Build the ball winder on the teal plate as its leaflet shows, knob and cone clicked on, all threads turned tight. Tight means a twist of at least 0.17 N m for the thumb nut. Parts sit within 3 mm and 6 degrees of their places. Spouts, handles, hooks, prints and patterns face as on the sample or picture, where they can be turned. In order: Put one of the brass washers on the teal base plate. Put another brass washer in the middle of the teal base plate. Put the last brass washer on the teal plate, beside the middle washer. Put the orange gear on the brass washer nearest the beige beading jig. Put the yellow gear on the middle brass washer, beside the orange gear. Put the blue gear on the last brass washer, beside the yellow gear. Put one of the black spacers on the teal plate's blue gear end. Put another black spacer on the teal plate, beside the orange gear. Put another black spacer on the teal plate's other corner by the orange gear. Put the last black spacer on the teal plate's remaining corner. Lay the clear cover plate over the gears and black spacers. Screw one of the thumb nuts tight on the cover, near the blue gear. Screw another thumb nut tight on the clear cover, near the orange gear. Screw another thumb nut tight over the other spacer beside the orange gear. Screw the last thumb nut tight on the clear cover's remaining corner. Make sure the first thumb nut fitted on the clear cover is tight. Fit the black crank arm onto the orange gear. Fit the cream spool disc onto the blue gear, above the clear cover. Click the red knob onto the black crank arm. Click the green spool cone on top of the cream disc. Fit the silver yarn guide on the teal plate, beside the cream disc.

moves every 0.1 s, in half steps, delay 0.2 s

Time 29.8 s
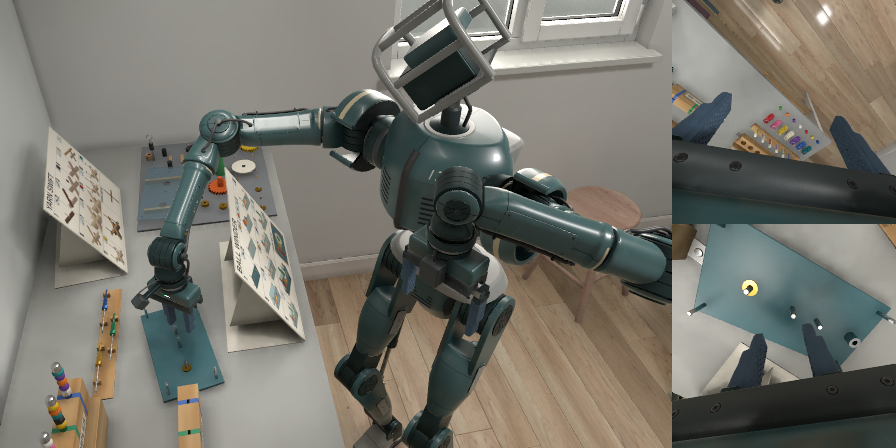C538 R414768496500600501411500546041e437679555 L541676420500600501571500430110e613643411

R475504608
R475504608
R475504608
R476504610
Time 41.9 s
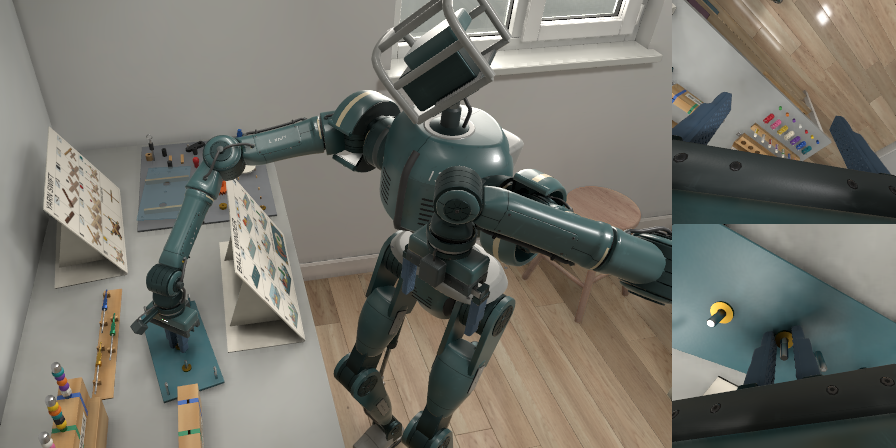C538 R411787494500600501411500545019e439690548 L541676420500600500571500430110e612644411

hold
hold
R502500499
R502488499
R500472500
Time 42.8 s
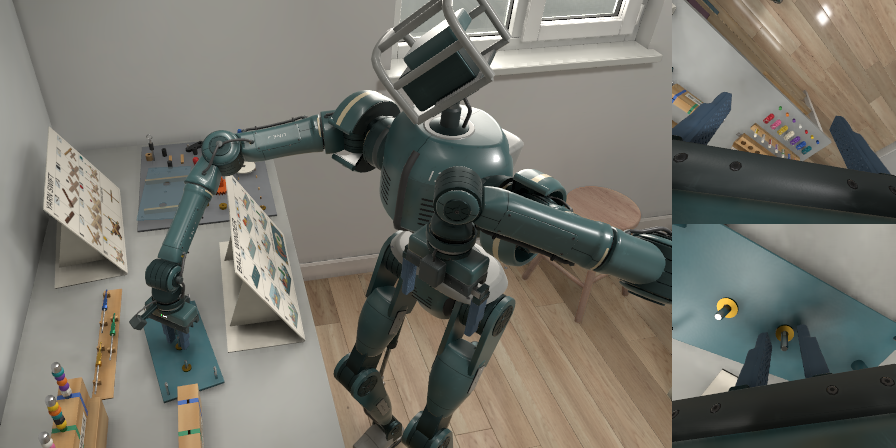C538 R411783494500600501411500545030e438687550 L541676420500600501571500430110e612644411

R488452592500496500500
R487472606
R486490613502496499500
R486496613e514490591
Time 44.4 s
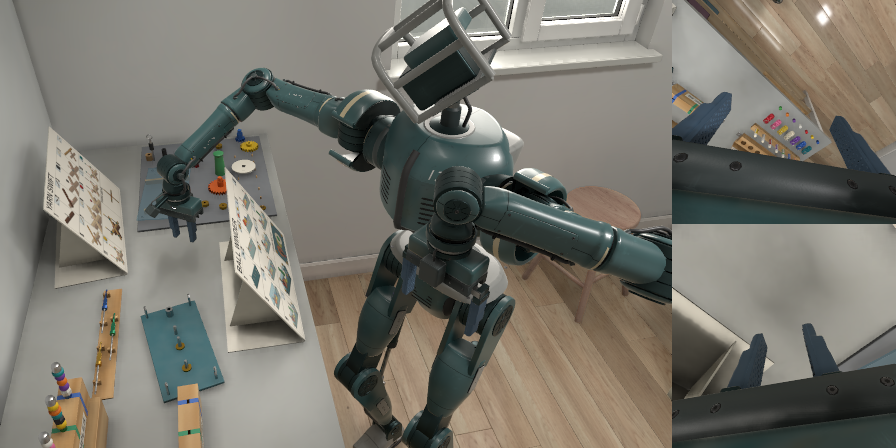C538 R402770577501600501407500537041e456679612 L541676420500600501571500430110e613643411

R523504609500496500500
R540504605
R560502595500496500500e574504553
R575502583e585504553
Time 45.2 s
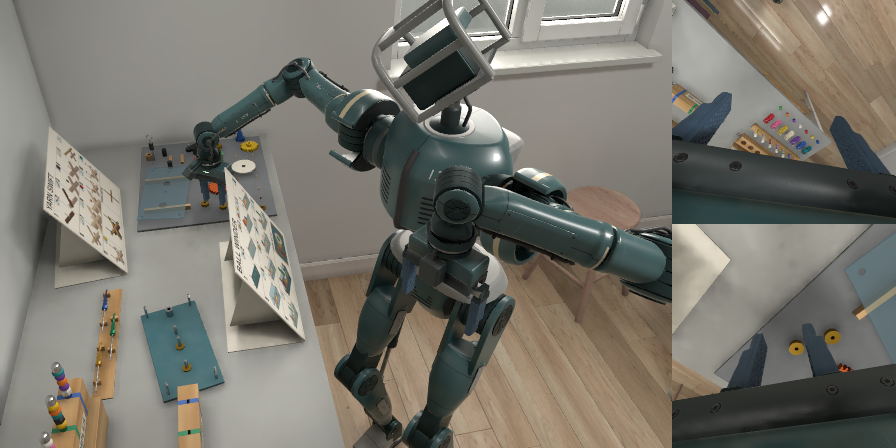C538 R419771618501600501405501533041e481680632 L541676420500600500571500430110e613643411

R597520540
R586530535499498498500
R561536524499498498500
R533536513e514510503
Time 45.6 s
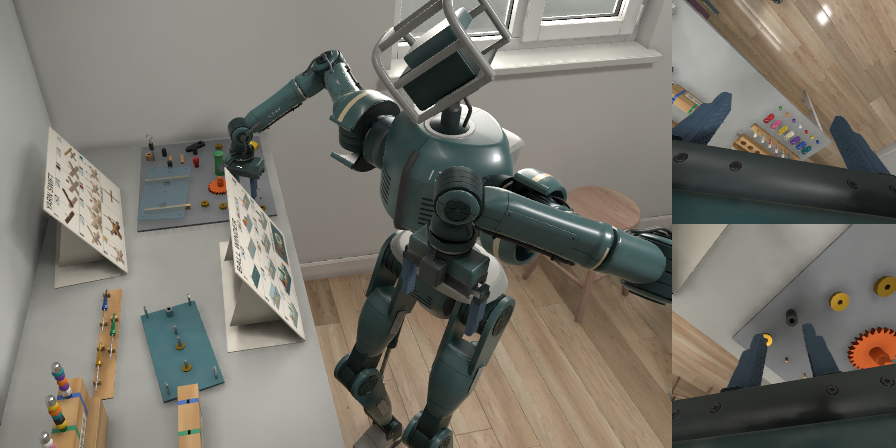C538 R440773627500600501405500530041e500677638 L541676420500600501571500430110e612643411

R510524505
hold
R500500500
hold
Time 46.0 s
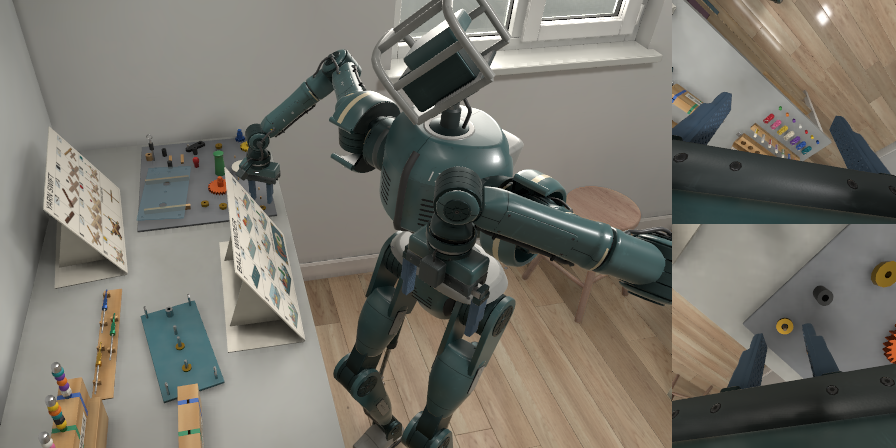C538 R449780631501600501404501529041e505678639 L541676420500600501571500430110e612644411

R500502500
R500512500
R498524501
R498530501
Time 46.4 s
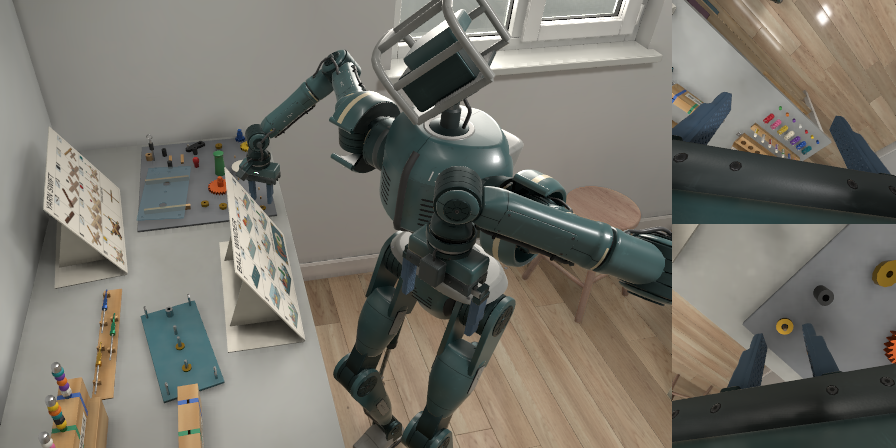C538 R449780631501600501404501529041e505678639 L541676420500600501571500430110e612644411

R497528499
R500522500
R502516499
hold
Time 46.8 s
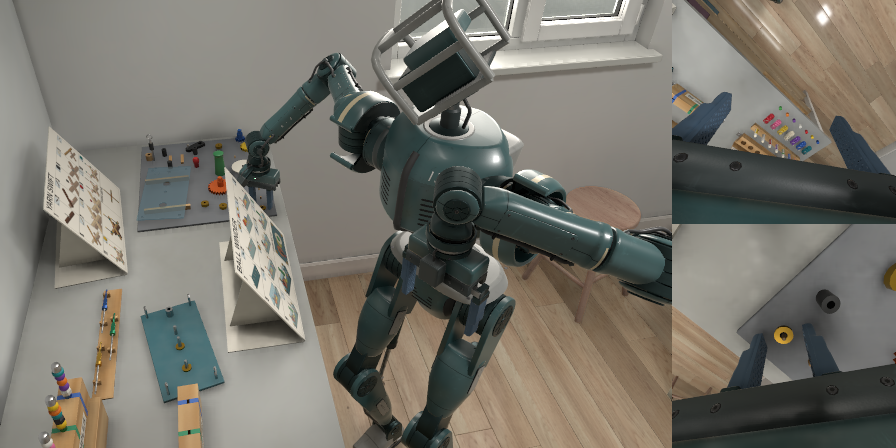C538 R449786631501600501404501529041e502680638 L541676420500600501571500430110e612644411

hold
R500502500500500500460
hold
R500502500
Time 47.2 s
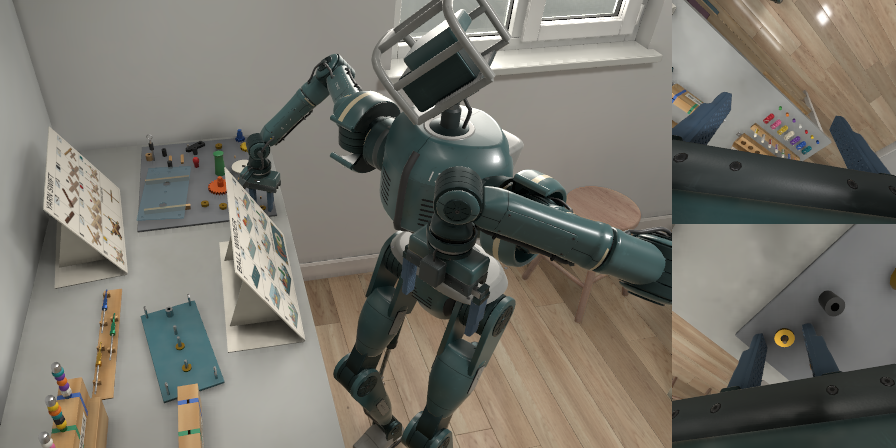C538 R449788631501600501404501529041e501681638 L541676420500600501571500430110e612644411

hold
hold
hold
hold
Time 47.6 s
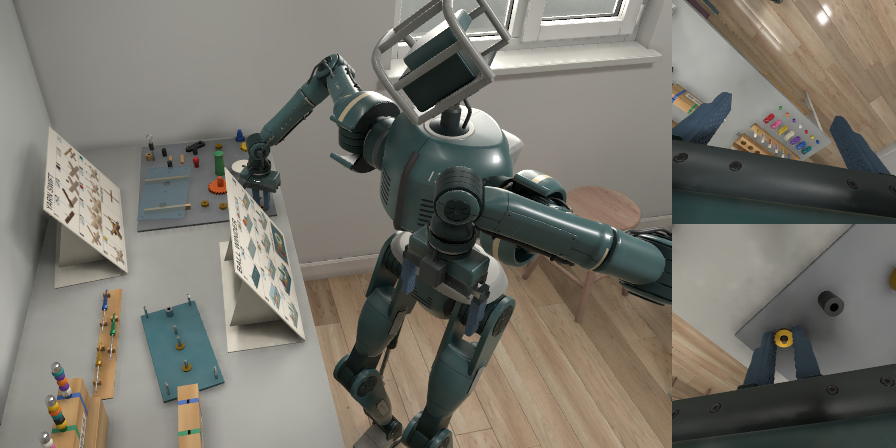C538 R449788631501600501404501529019e501681638 L541676419500600501571500430110e612644411

hold
R500490500e511498502
R497474499e516496502
R484448493
R467430487
R441436475
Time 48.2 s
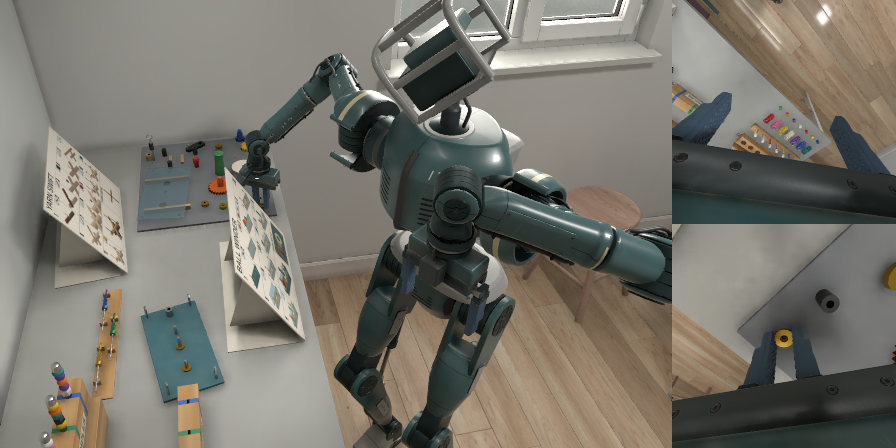C538 R448784630501600501404501529019e503681638 L541676420500600500571500430110e612644411

R416452466e444500489
R403472460e429512482
R398484458e413516474
R398492453e407512465
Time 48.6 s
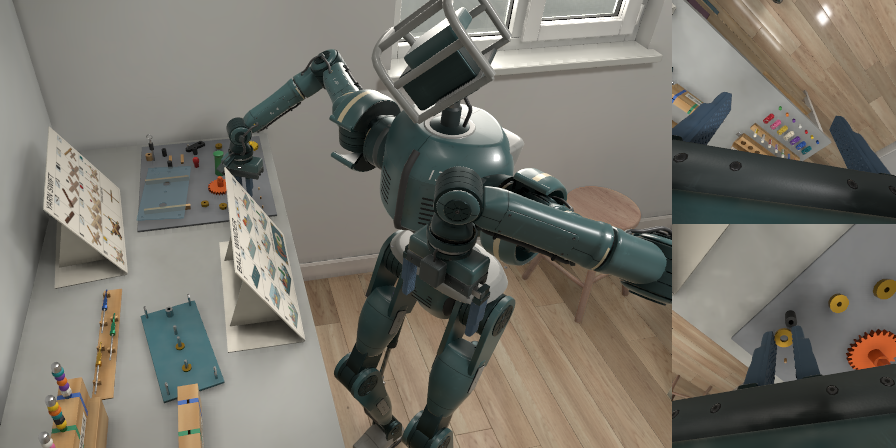C538 R434772625501600501404501529019e497677638 L541676419500600501571500430110e613643411

R403498447e409508458
R413498435e411504453
R424498424e423502450
R440498412
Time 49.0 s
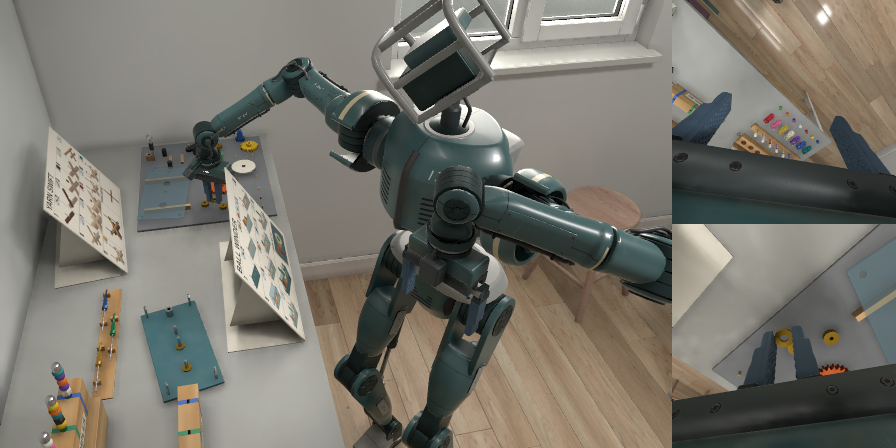C538 R414771615501600501404501530019e479680631 L541676420500600500571500430110e612643411

R454498402
R474500394
R486498392
R499498391
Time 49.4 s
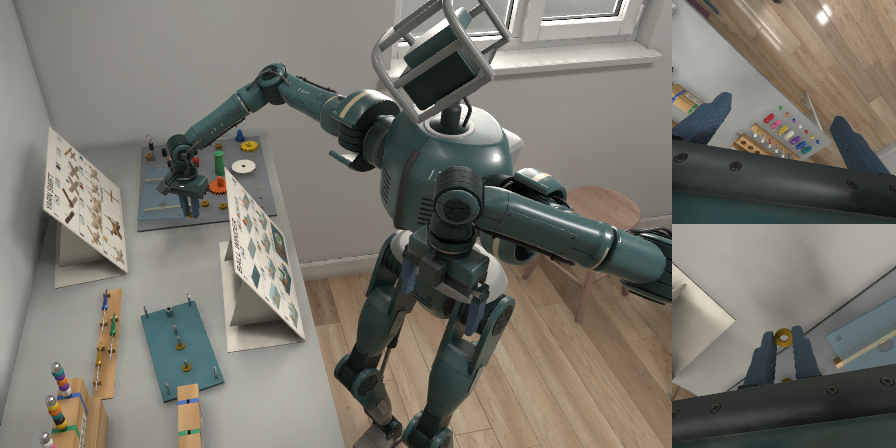C538 R401771596501600501404501530019e463680620 L541676420500600500571500430110e613643411

R507498390
R511500389
R511498389
R511498391
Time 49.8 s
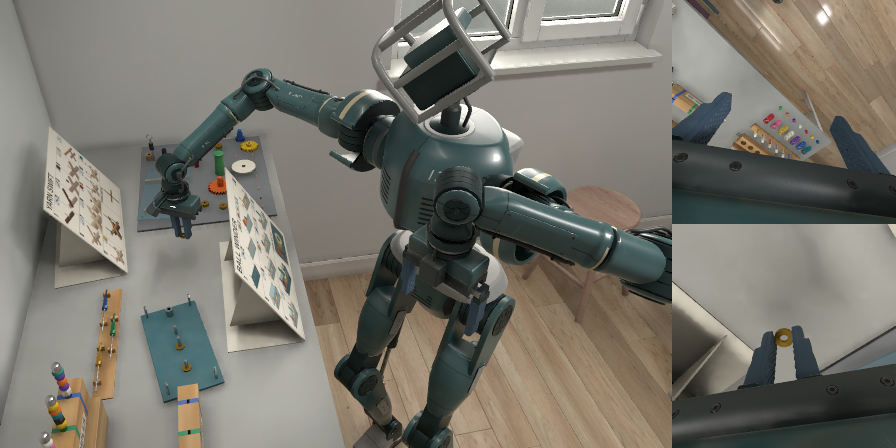C538 R401770573501600501404500530019e455680611 L541676420500600501571500430110e613643411

R511498391e462494440
R511500391e463494431
R509498389e465496426
R511500391
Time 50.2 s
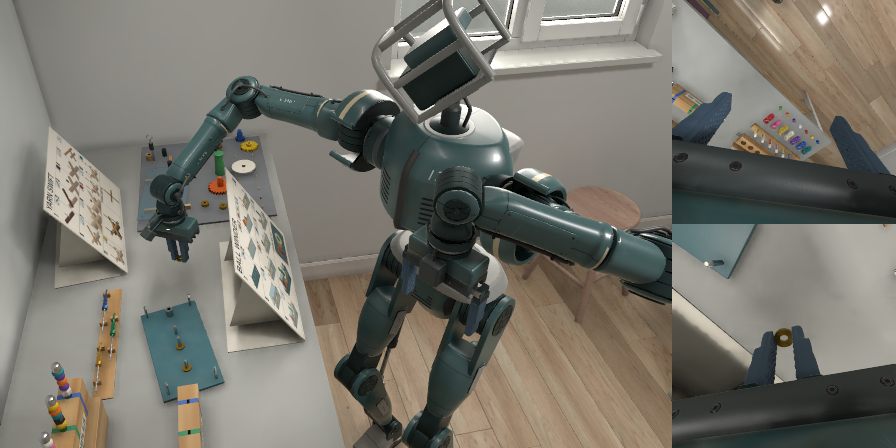C538 R403770550501600501404501529019e447679600 L541676420500600500571500430110e612643411

R511500391
R511502391
R510506391
R511516399
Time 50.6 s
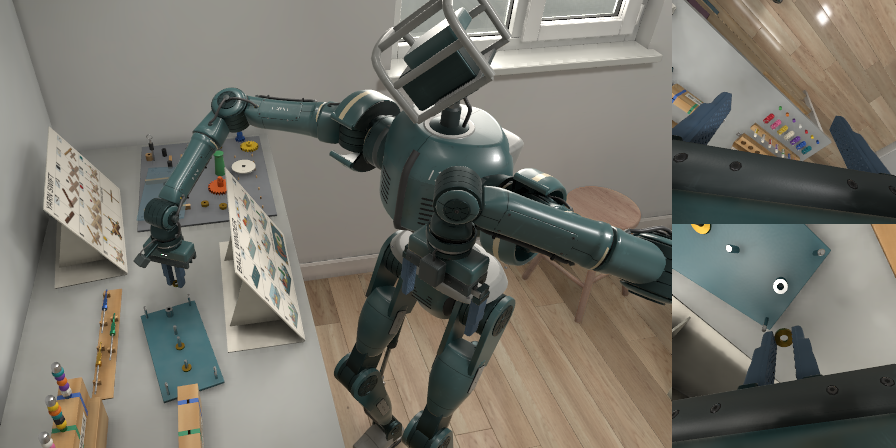C538 R405771526501600501404501530019e440679583 L541676420500600500571500430110e612643411

R509526411
R505534440
R502534467
R502522489
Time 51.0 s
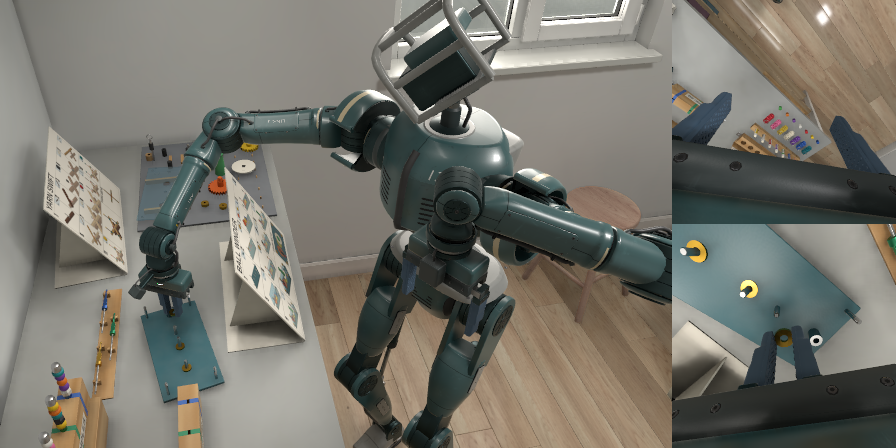C538 R406775506501600501404501529019e437683565 L541676419500600500571500430110e612643411

hold
hold
hold
hold
R498502501
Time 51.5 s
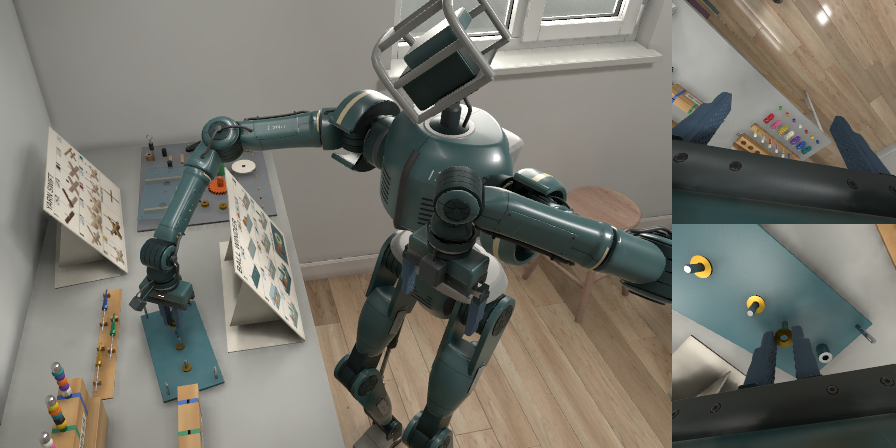C538 R407778504501600501404500529019e437686560 L541676420500600501571500430110e612644411

R498506501
R500512500
R500512500
R500512500
R500510500
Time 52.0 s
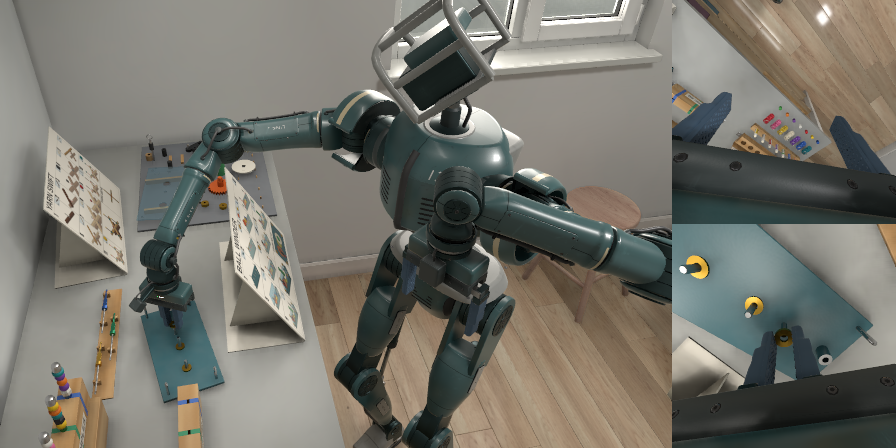C538 R407780504501600501404500529019e437686560 L541676420500600501571500430110e613644411

R500512500
R500510500
R500510500
R500510500
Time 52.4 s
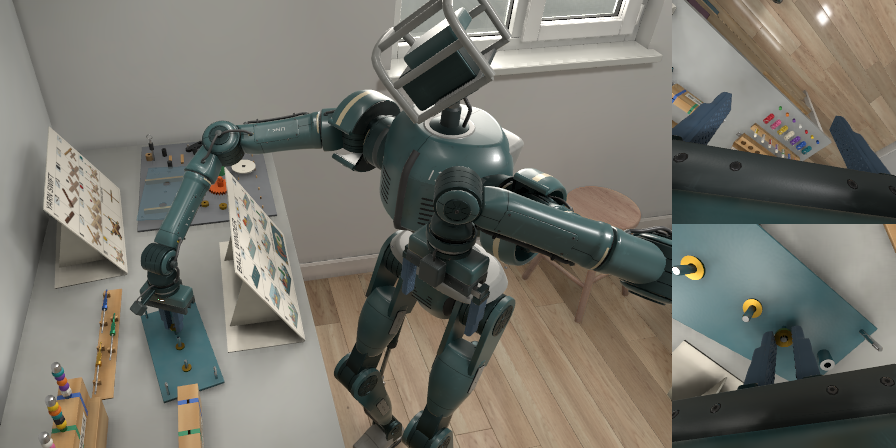C538 R406782504501600501404500529019e438688559 L541676420500600501571500430110e613644411

R500512500
R500512500
R500512500
R500510500
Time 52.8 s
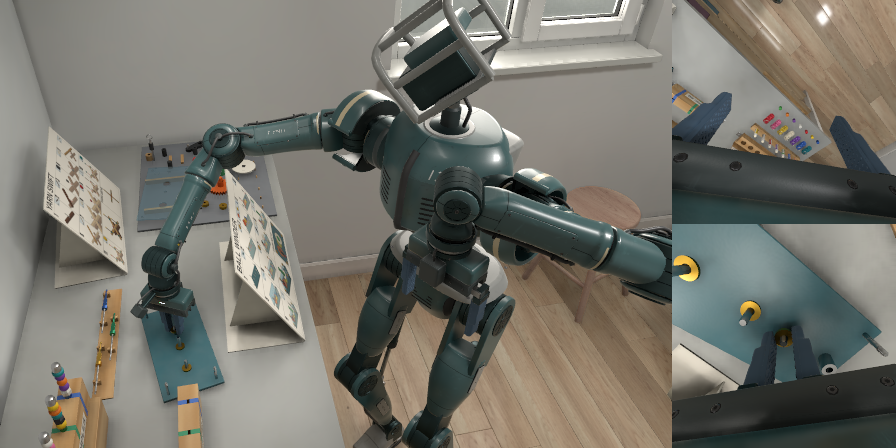C538 R406785504501600501404500529019e438689558 L541676420500600501571500430110e613644411

R500510500
R500510500
R500510500
hold
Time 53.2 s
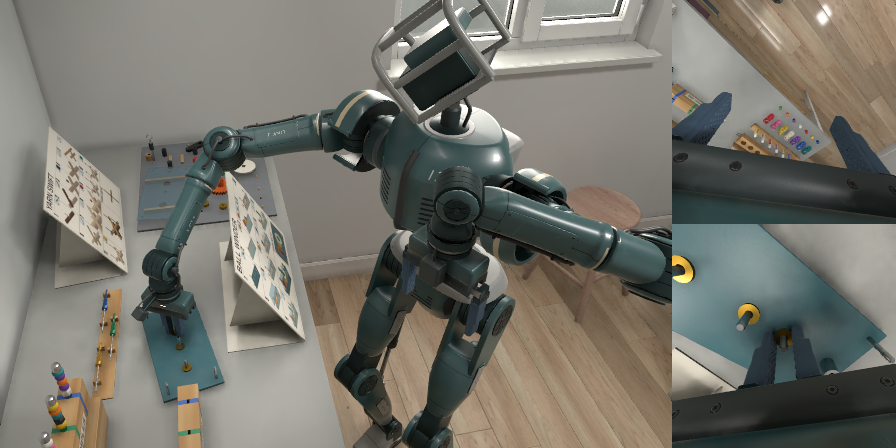C538 R406787504500600501404500529019e438690557 L541676420500600501571500430110e613644411

hold
hold
R500502500500500500511
hold
hold
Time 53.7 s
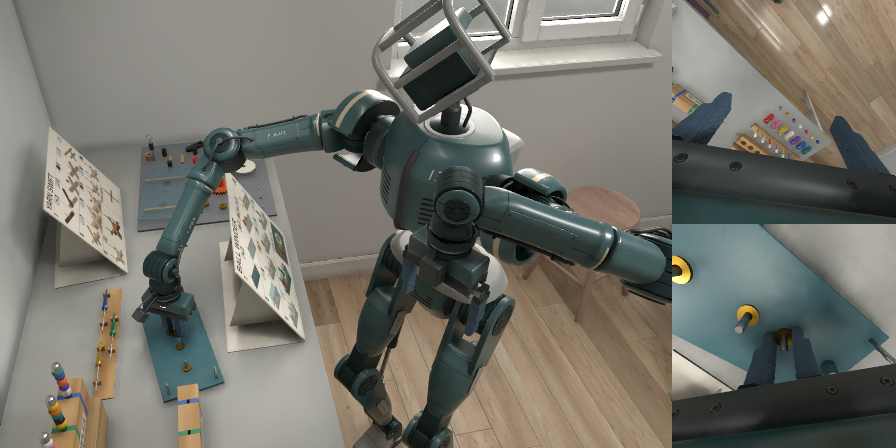C538 R406787504500600501404500529019e438691557 L541676420500600501571500430110e612644411

hold
R498488501
R498460501e495468508
R499436515500500500510e493454531
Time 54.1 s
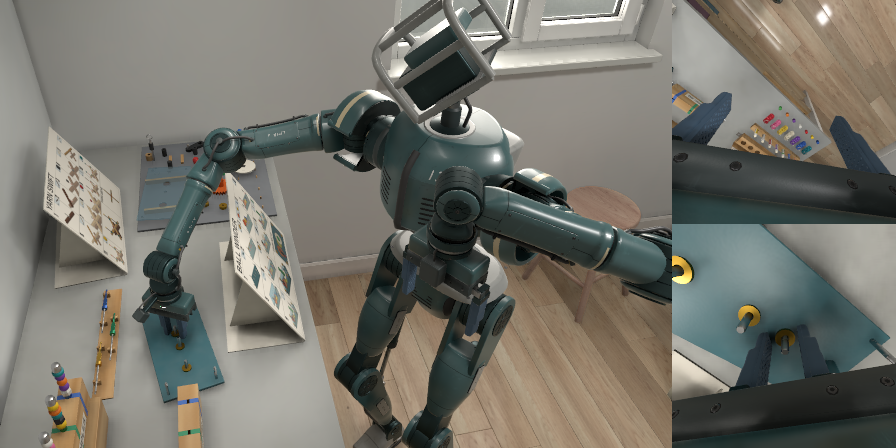C538 R407787504500600501404500529030e438691557 L541676420500600501571500430110e613644411

R498426544
R496436574
R496456596
R497476608
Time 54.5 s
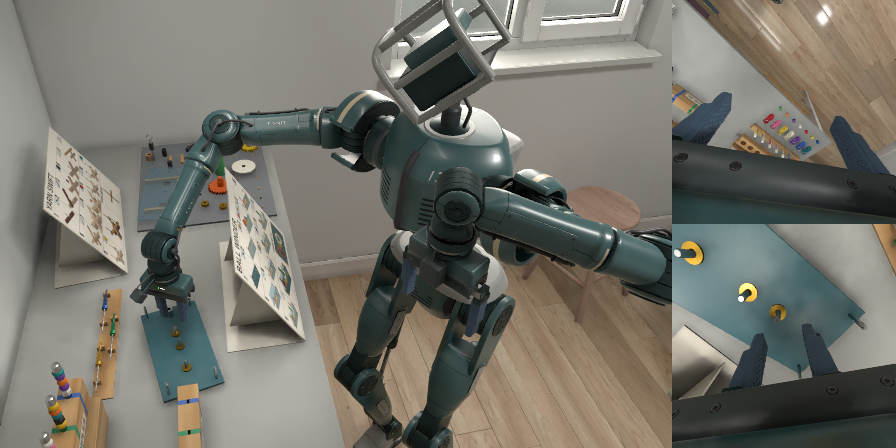C538 R406775510500600501404500530040e437683564 L541676419500600501571500430110e612644411

R496490613
R494496614
R495498615
R495498615
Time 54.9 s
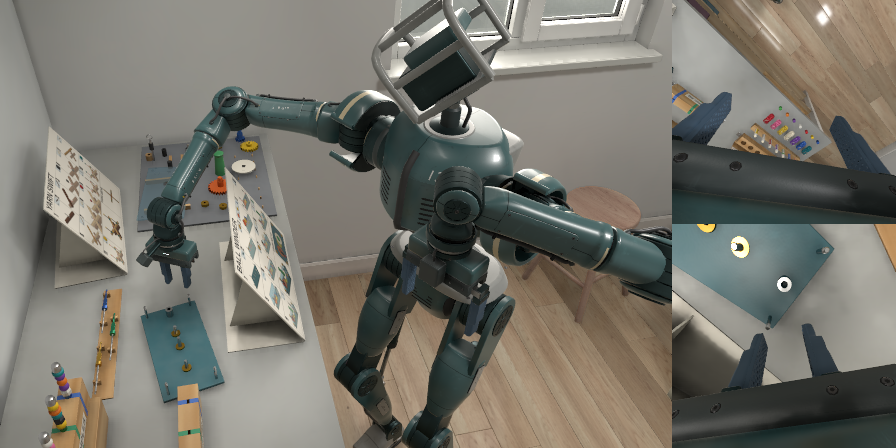C538 R406770532500600501404500530040e440679584 L541676420500600501571500430110e612644411

R497500615
R496500613
R494498614
R494498614
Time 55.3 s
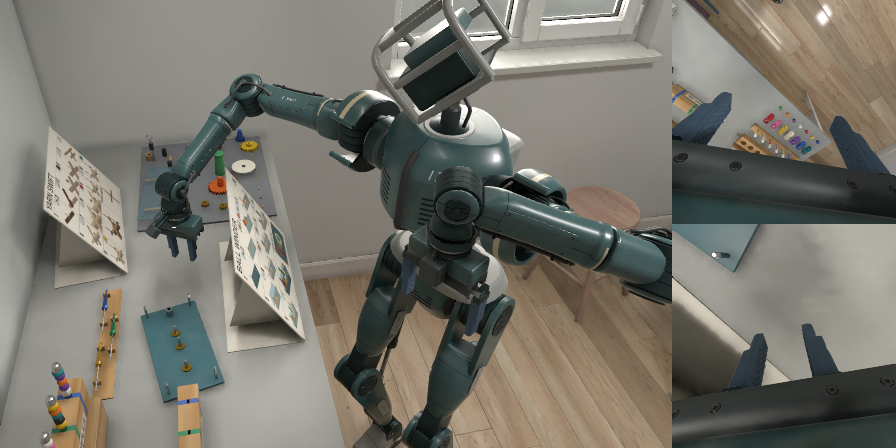C538 R405769556501600501404500529040e448679602 L541676420500600501571500430110e612644411

R495500615
R497500615
R499500614
R501500613
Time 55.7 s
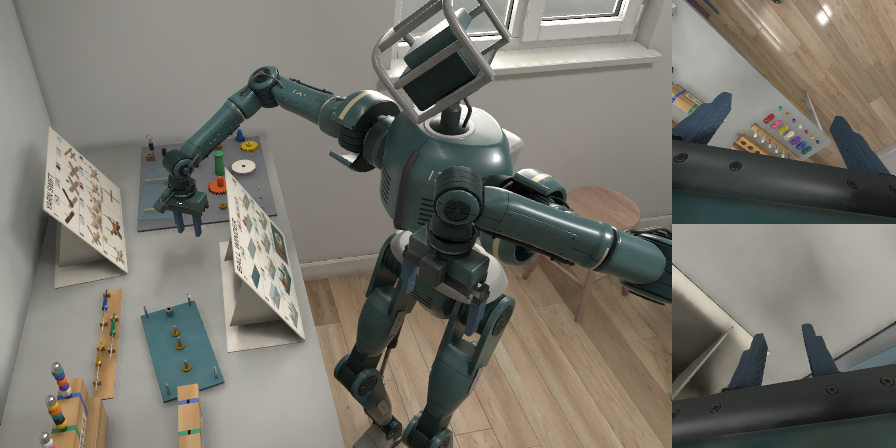C538 R405769580501600501404501529040e458680615 L541676420500600501571500430110e612644411

R503500613e543506533
R503498614e544510530
R507498613
R509500612
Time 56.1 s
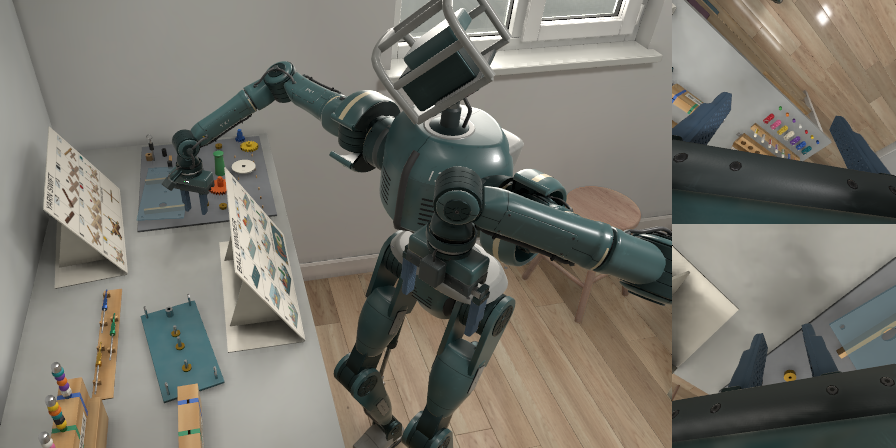C538 R406769604501600501404501529040e467680623 L541676420500600501571500430110e612644411

R513500613
R515500612
R516500614e523506510
R517504611e513512506
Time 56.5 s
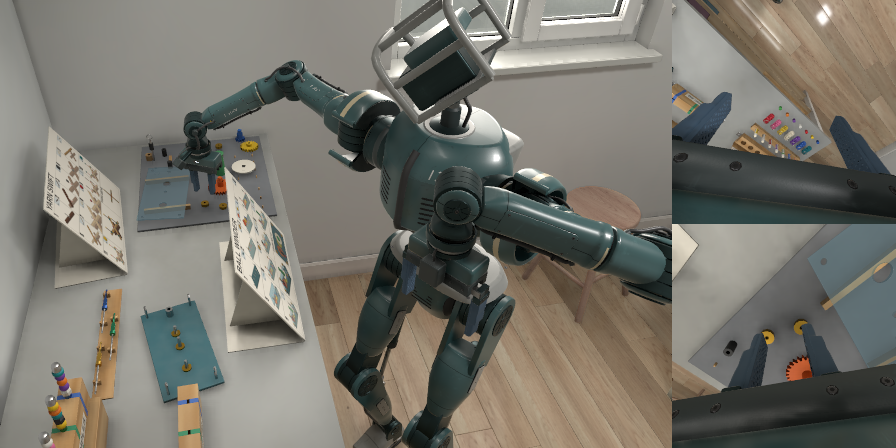C538 R408768628501600501404501529040e474681628 L541676420500600501571500430110e613644411

R516508603e504516500
R514514587
R508520561
R505520535
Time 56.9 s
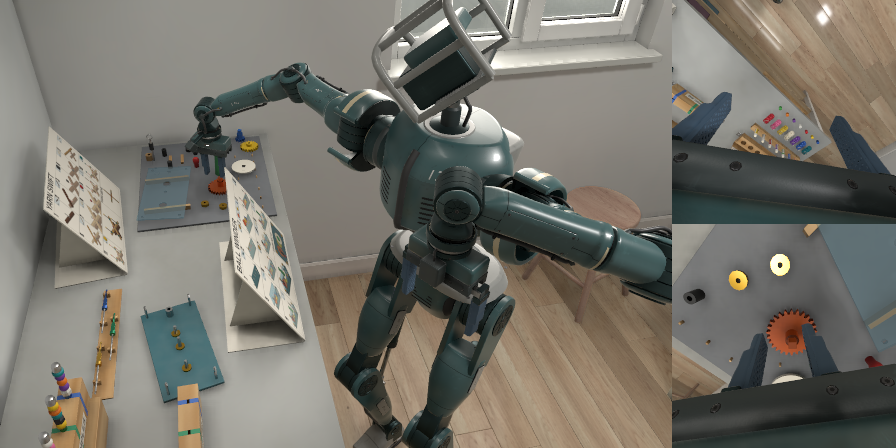C538 R412769650501600500404501530040e477683630 L541676420500600501571500430110e613643411

R501512513
hold
hold
hold
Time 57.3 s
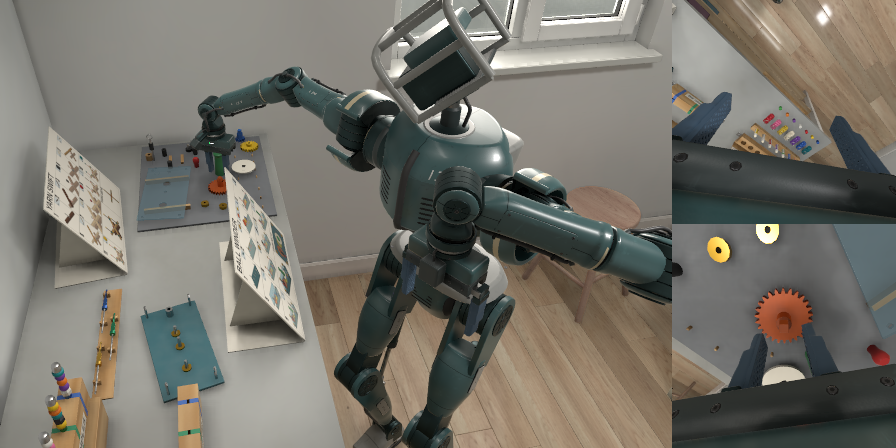C538 R413772657501600501404501529040e475686628 L541676420500600501571500430110e613643411

R500512500
R501522502
R496520506501500502500e507538497
R498518505e522568500
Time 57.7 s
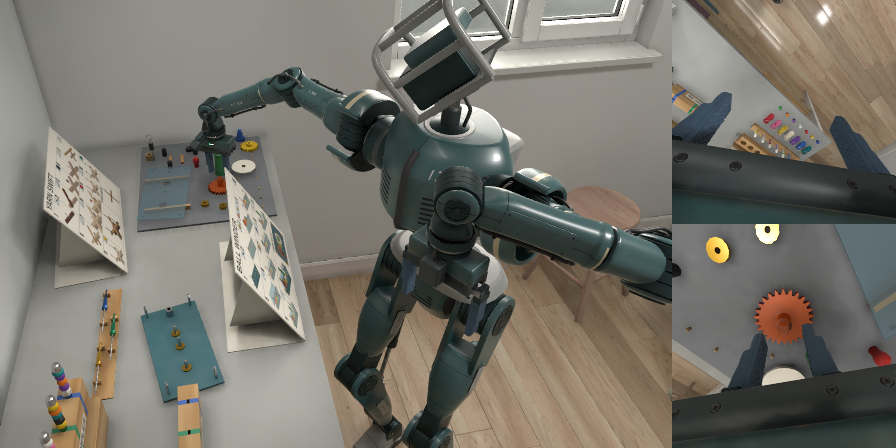C538 R414774656501600501404501529040e474686628 L541676420500600501571500430110e613643411

R501524502e519568495
R500524500e505542490
R498524501e498532488
R498526501e494538483
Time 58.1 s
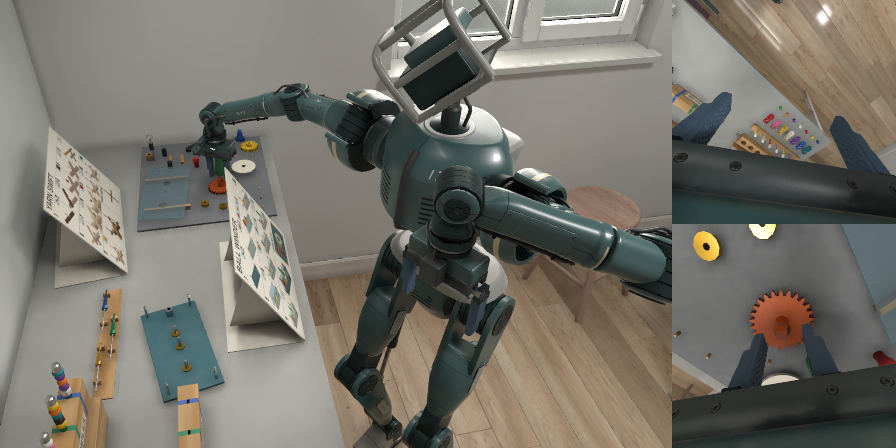C538 R414779657501600501404500529040e476696627 L541676420500600501571500430110e613643411

R500524500e498534484
R500514500
hold
hold
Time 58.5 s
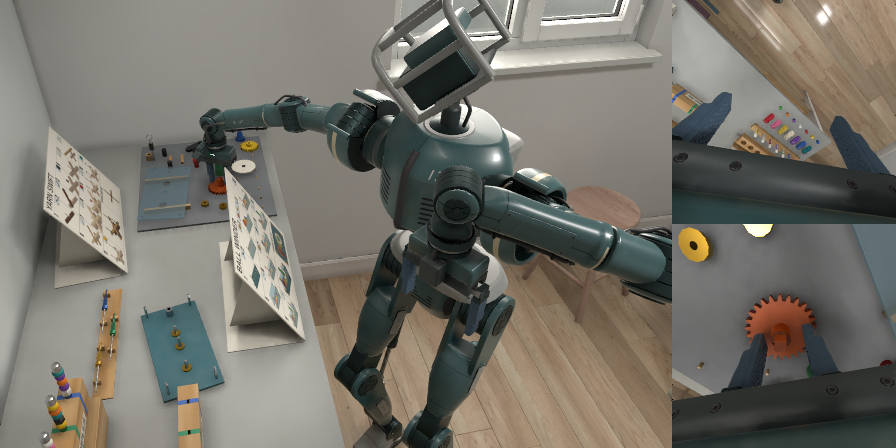C538 R414784656501600500404501529040e476703624 L541676420500600500571500430110e613643411

R500498500500500500460
hold
hold
hold
hold
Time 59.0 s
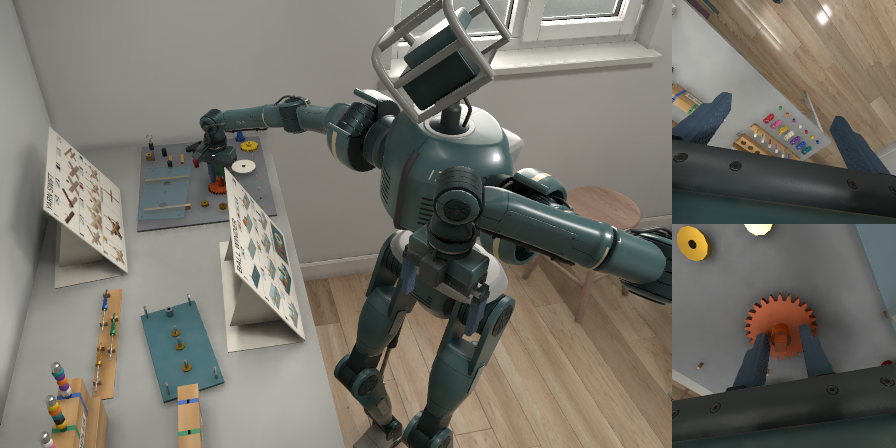C538 R414784656501600501404501529029e475704623 L541676420500600501571500430110e613643411

hold
hold
hold
R499472496500498500500e514498509
R496442489501494502500e528486523
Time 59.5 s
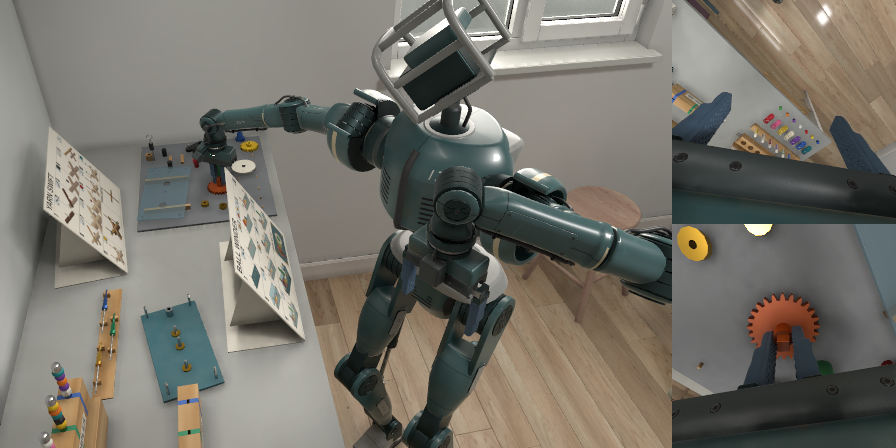C538 R414784656501600500404501529019e475704623 L541676420500600501571500430110e613643411

R495424470503490501500e535476529
R492422445502486499500e532466526
R489438421499484498500
R484460403497484499500
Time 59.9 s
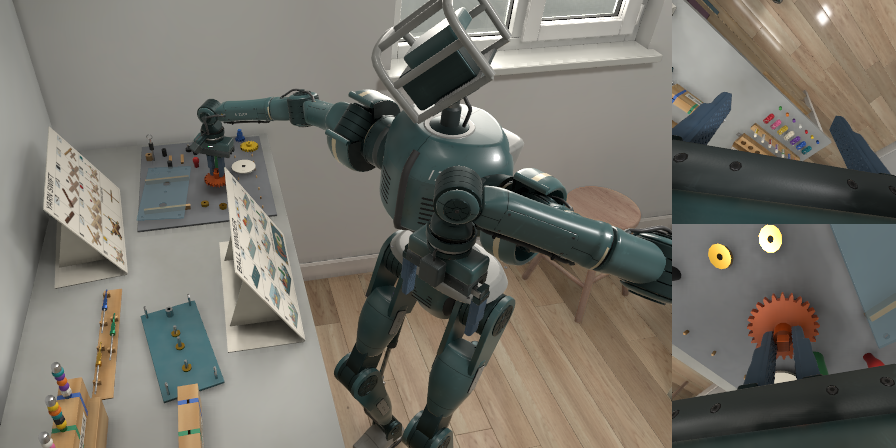C538 R413773652500600502403500524019e480701627 L541676420500600501571500430110e612643411

R483480395498486501500
R484490392500486500500e490498495
R486498392500484500500e479500491
R488500391498484501500e477496490
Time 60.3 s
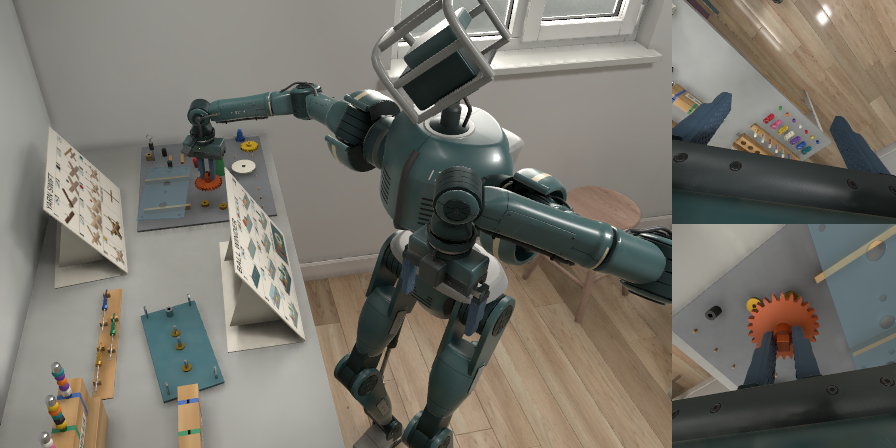C538 R409765632500600501401500513019e482697630 L541676420500600501571500430110e612643411

R492500390498486501500e470488488
R494500391498486501500e463474487
R498500389499484498500e455456483
R503502390499484498500e448446477
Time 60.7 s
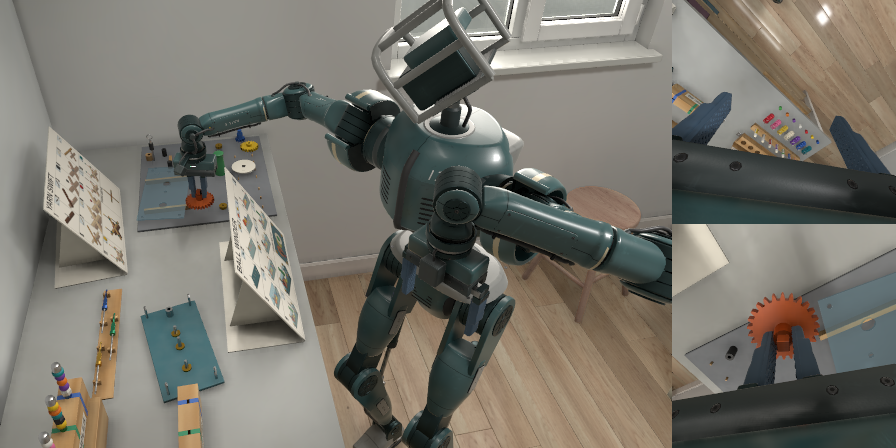C538 R406765609500600501400500503019e478696628 L541676420500600500571500430110e612643411

R506502388499484498500e446442471
R509502389498486501500e444448466
R511502389498486501500e448462460
R513500390498484501500
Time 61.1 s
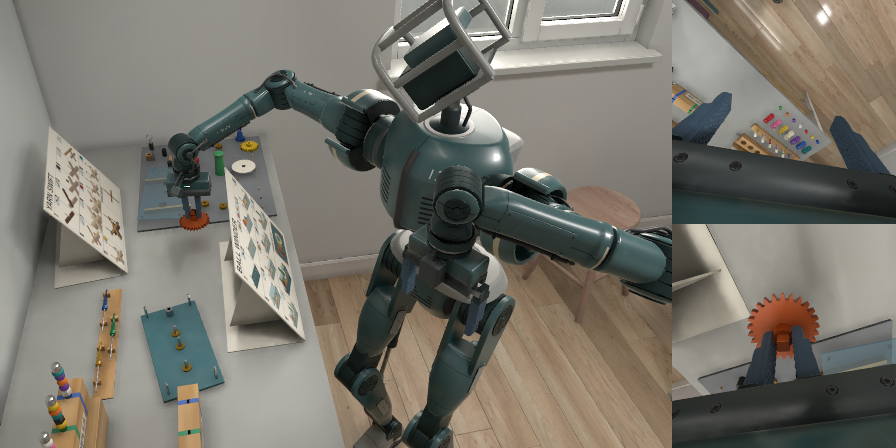C538 R407765587501600501400501491019e467685623 L541676420500600500571500430110e613643411

R513500390498484501500
R513500390499484498500e451490444 Le500500500
R511500391499486498500e453496439
R515502389500484500500e454498436
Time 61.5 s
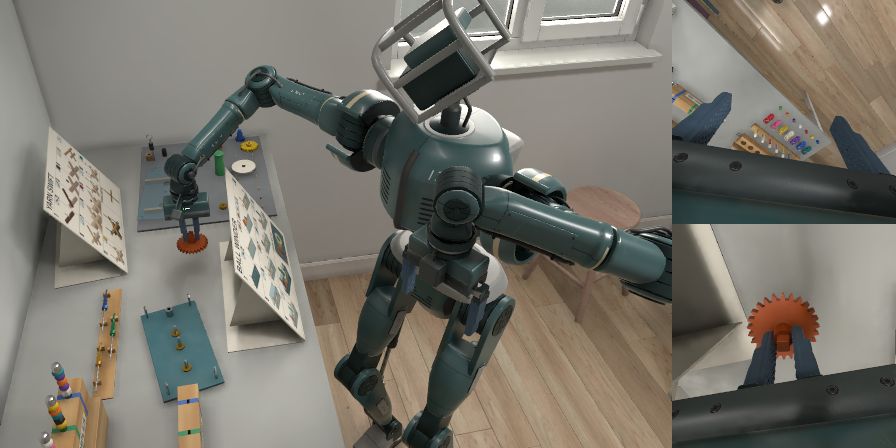C538 R409766564500600501402500480019e457678613 L541676420500600500571500430110e612643411

R513498388498484501500e456494429
R512498392498486501500e460492423
R512498392500486500500
R512500392500484500500
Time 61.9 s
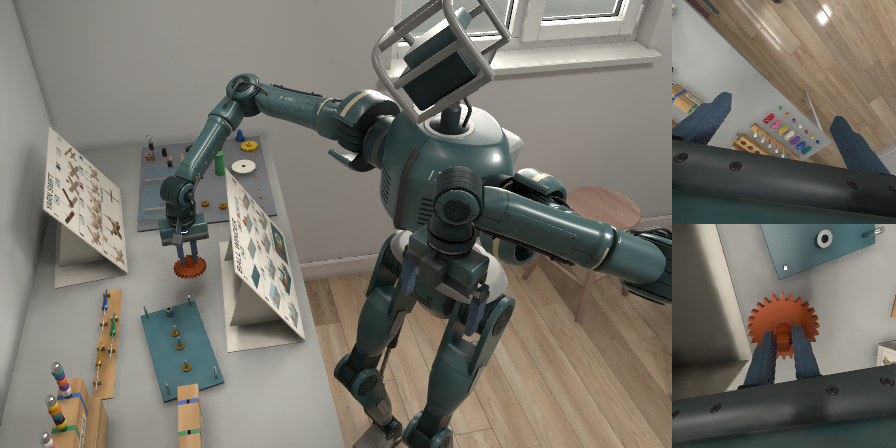C538 R411765541500600500405500470019e447678600 L541676420500600501571500430110e613644411

R514500392500484500500
R512500392498486501500
R512500392500486500500
R511500391500484500500
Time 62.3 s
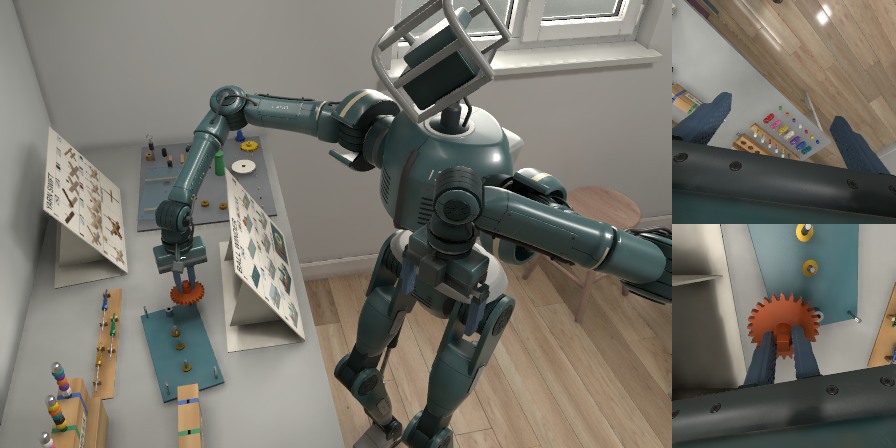C538 R413766518500600501409500460019e439677581 L541676420500600500571500430110e613643411

R514504392500484500500e495504397
R513510394498486501500
R511518401499486503500
R509526413498486501500
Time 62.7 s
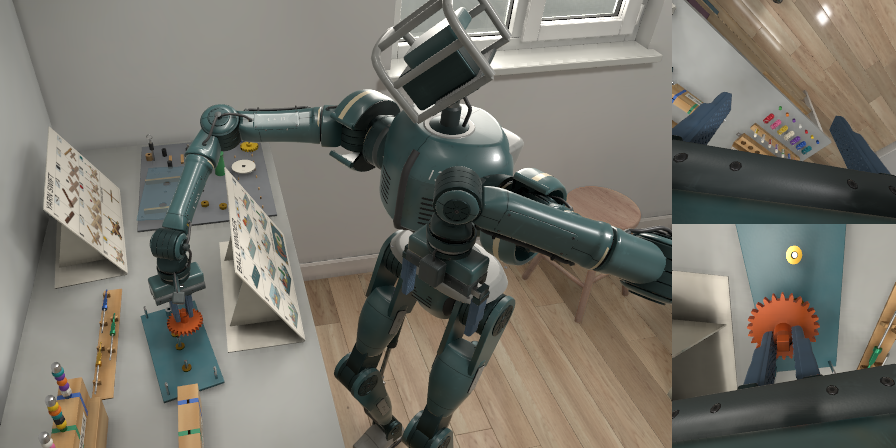C538 R416766495500600501413501450019e437678561 L541676420500600500571500430110e613643411

R507532440500490500500
R503534469500494500500
R500522489
hold
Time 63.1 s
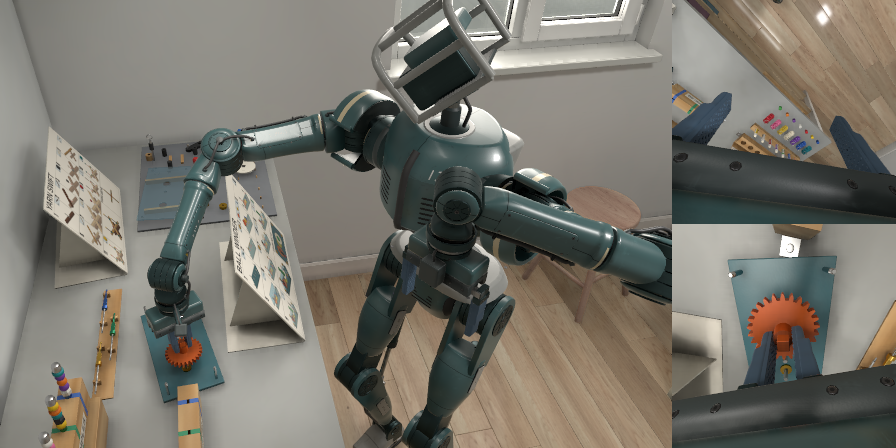C538 R417772479500600501418501443019e439683543 L541676419500600501571500430110e613643411

hold
hold
R501502502
R501506504
R501510504
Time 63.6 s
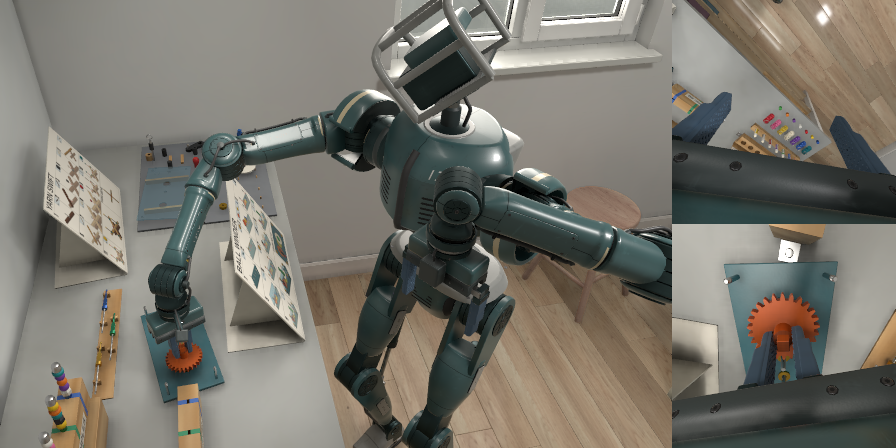C538 R417774479500600500418500442019e440685541 L541676420500600501571500430110e613643411

R501512502
R500512500
R500512500
R500510500
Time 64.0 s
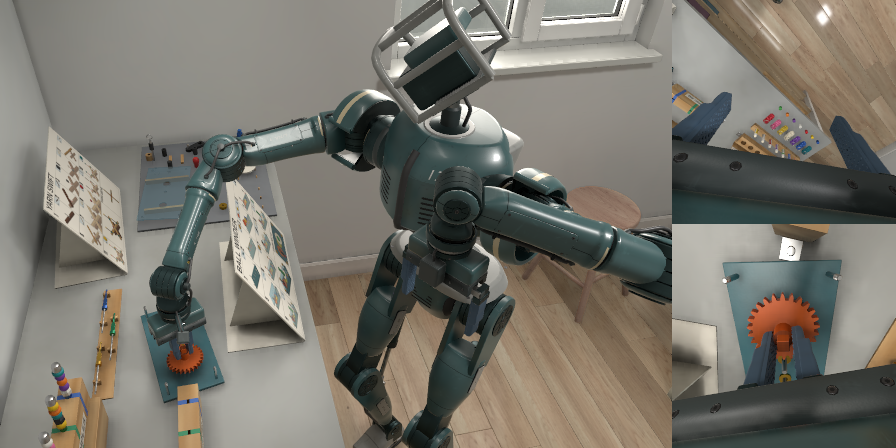C538 R417776479500600501418500442019e440686541 L541676420500600501571500430110e613643411

R502510499
R502510499
R500512500
R500512500
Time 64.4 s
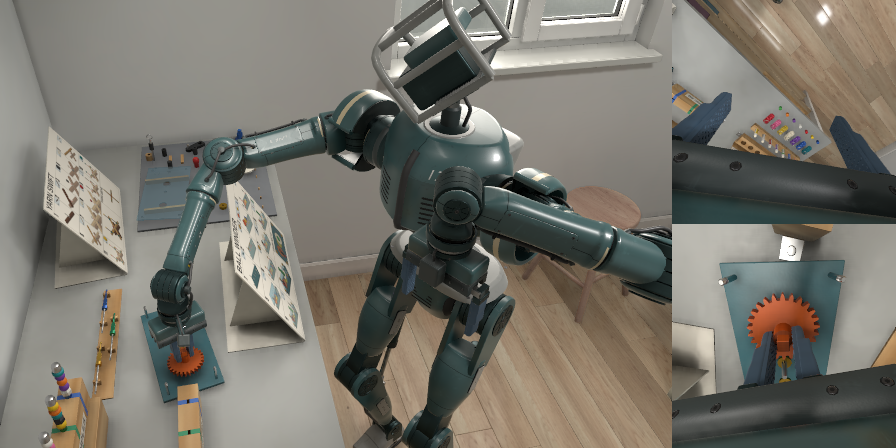C538 R417778479500600501418500442019e441688541 L541676420500600501571500430110e613643411

R500510500
R500510500
R500510500
R500510500
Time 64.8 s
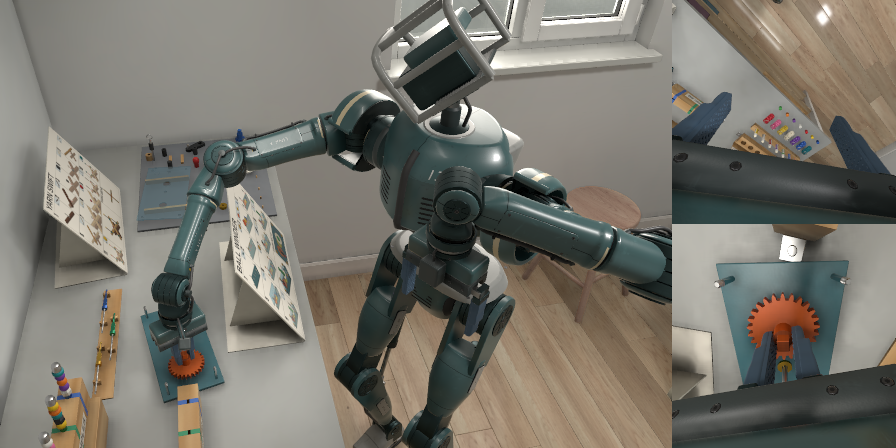C538 R417781479500600501418500442019e441689540 L541676420500600501571500430110e613643411

hold
R500502500
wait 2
R500502500500500500510
hold
